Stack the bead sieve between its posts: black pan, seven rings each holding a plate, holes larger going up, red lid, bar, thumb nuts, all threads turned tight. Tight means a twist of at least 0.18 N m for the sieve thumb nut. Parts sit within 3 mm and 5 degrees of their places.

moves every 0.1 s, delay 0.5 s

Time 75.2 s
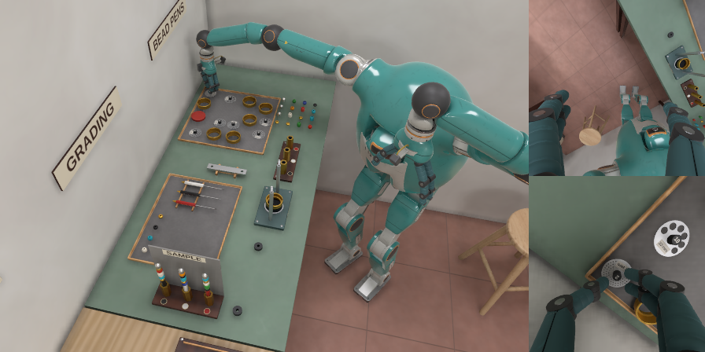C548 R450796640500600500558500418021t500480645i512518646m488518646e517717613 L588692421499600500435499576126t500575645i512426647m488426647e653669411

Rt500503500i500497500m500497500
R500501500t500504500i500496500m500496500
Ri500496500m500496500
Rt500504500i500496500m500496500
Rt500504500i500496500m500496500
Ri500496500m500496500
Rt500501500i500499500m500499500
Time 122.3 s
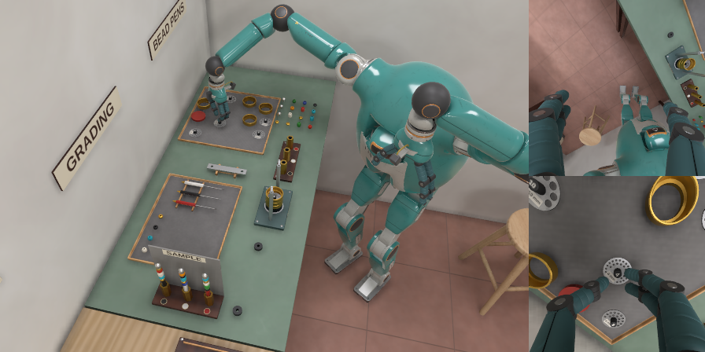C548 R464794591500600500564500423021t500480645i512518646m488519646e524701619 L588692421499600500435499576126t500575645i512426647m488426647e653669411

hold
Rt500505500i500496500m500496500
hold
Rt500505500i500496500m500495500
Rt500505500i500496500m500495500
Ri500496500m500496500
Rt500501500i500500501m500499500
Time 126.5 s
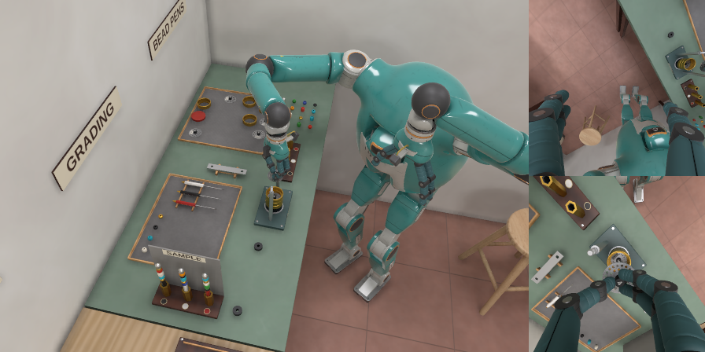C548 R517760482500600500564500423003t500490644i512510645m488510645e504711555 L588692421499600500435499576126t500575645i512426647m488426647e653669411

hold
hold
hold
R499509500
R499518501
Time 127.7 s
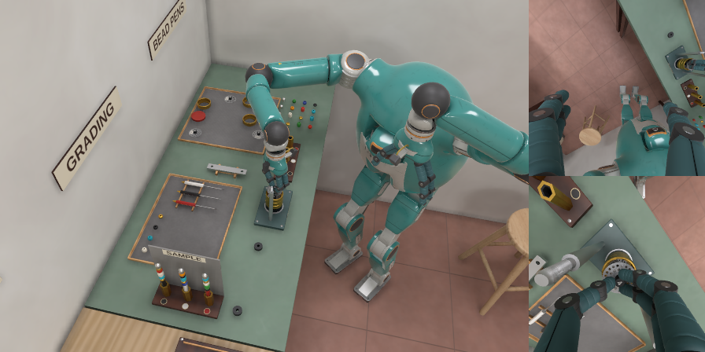C548 R517777482500600500564500423003t500490644i512510645m488510645e503721556 L588692421499600500435499576126t500575645i512426647m488426647e653669411

hold
hold
Rt500503499i500499500m500498499
Rt500500501i500499500m500499500
Rt500498500i500502500m500502500
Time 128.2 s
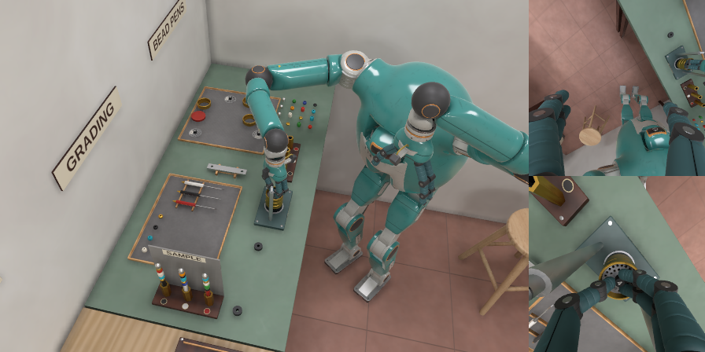C548 R517782482500600500564500423003t500490644i512510645m488510645e503723556 L588692421499600500435499576126t500575645i512426647m488426647e653669411

Rt500497500i500502500m500502500
Ri500502500
hold
R500496500i500502500m500502500
R500488500
R500482500i500502500
R500481500t500498501i500501501
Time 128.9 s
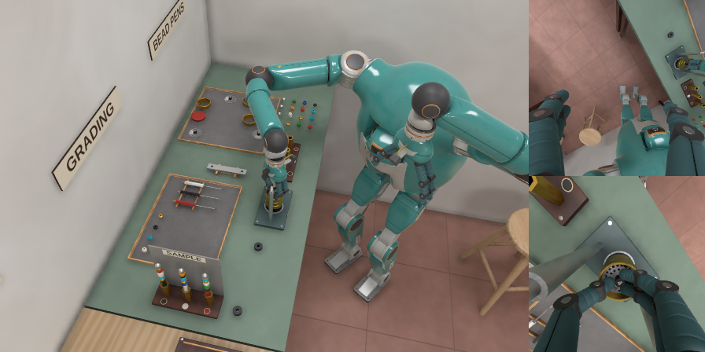C548 R517782482500600500564500423005t500489644i512511645m488511645e503723556 L588692421499600500435499576126t500575645i512426647m488426647e653669411

R500484500t500497501i500501501m500501501
R500488500i500501501m500502501
R500493500
Ri500501500
hold
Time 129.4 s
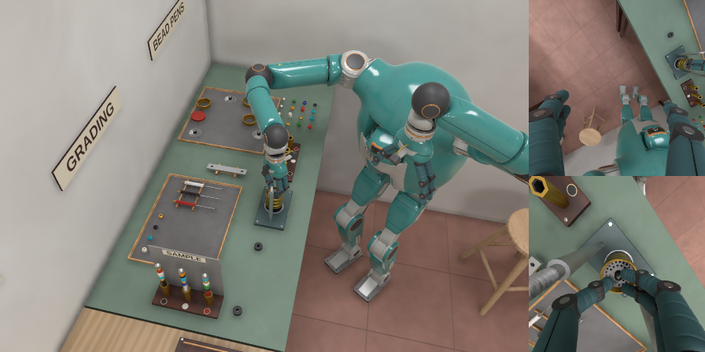C548 R517777482500600500564500423009t500487644i512513645m488513645e503721556 L588692421499600500435499576126t500575645i512426647m488426647e653669411

Rt500499500
hold
R500492500t500491500i500509500m500509500
R500477500t500483500i500517500m500517500
R499463504t500476500i500524500m500524500
R499454510t500480500i500520500m500520500
R496458522m500513500e500477519
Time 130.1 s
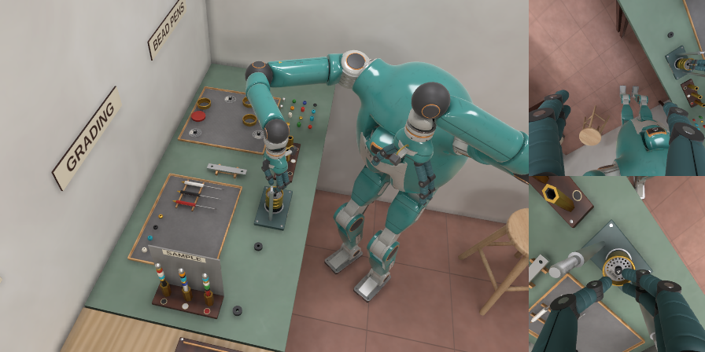C548 R517773482500600500564500423013t500484645i512515646m488515646e503718556 L588692421499600500435499576126t500575645i512426647m488426647e653669411

R492472538i500506500e500481536
R490487549
R489497554
R489505554501500500500
R489509553
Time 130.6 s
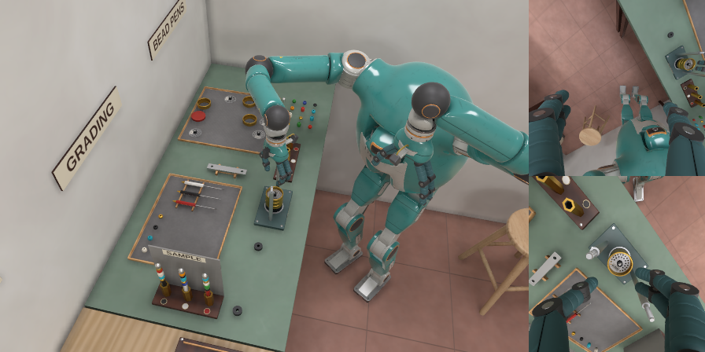C548 R516755485500600499564500423062t500460645i512539646m488538647e503709560 L588692421499600501435499576126t500575645i512426647m488426647e653669411

R489512553
R489514552
R490517551
R490518550
R489519550501500501500
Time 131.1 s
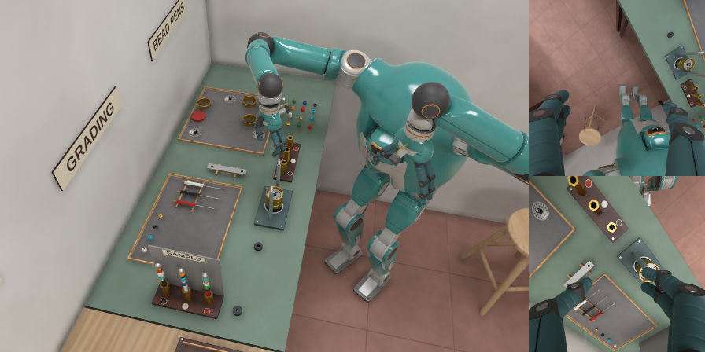C548 R511752512500600500564500423068t500457645i512542646m488542647e507705589 L588692421499600501435499576126t500575645i512426647m488426647e653669411

R489520551
R490520550
R490519550
R489520550e530484518
R489520550
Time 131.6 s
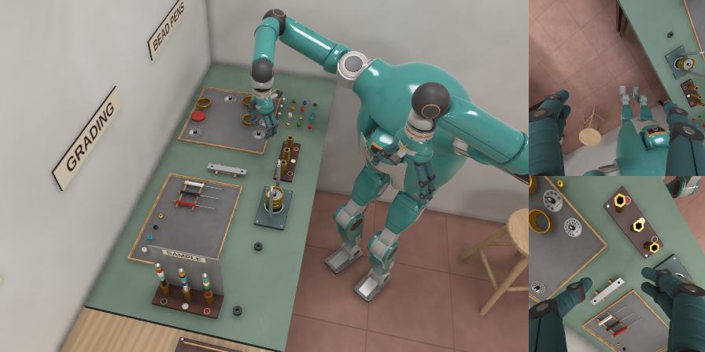C548 R506760537500600500564499423068t500456645i512542646m488542647e519699611 L588692421499600501435499576126t500575645i512426647m488426647e653669411

R489520550
R490520550
R490522544500499500500
R492527533
R495527521
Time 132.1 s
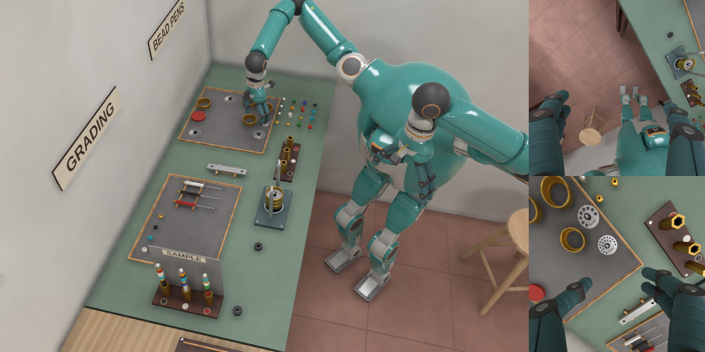C548 R499772568500600500564500423068t500456645i512542646m488542647e540686627 L588692421499600501435499576126t500575645i512426647m488426647e653669411

R498522509
R500514502
R500506499
hold
R500501500
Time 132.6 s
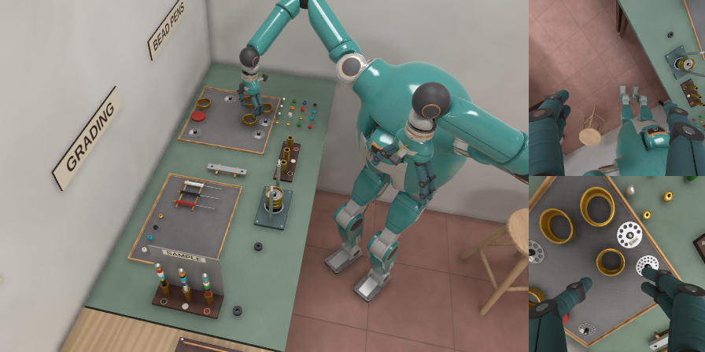C548 R494785591500600500564500423068t500456645i512542646m488542647e544684628 L588692421499600501435499576126t500575645i512426647m488426647e653669411

hold
hold
hold
R501511500
R501522501
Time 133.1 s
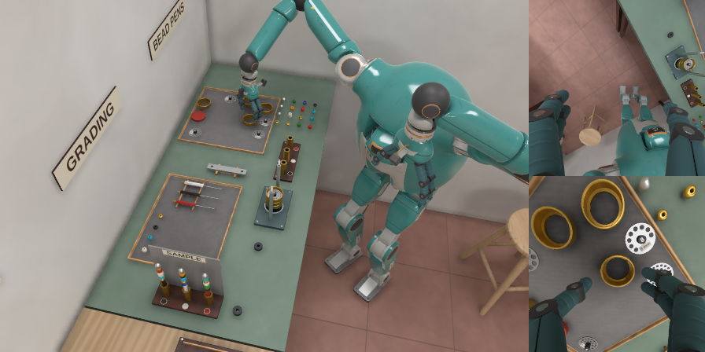C548 R494790592500600500564500423068t500456645i512542646m488542647e542685627 L588692421499600500435499576126t500575645i512426647m488426647e653669411

R501523501
R500516500
R500509500
hold
hold
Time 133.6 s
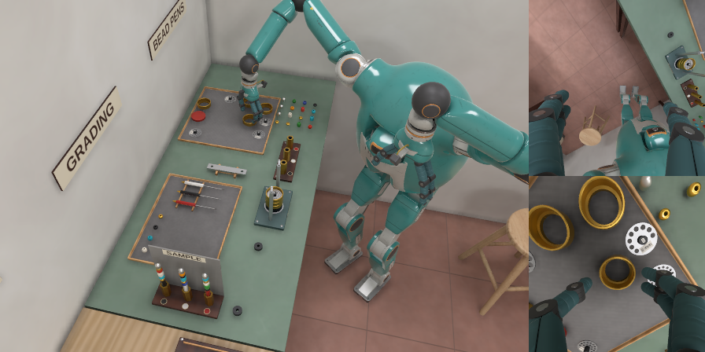C548 R495793592500600500564500423068t500456645i512542646m488542647e541686627 L588692421499600500435499576126t500575645i512426647m488426647e653669411

hold
Rt500505500i500495500m500495500
hold
Rt500505500i500495500m500495500
Rt500505500i500495500m500495500
Rt500505500i500495500m500495500
Rt500509499i500493499m500493499
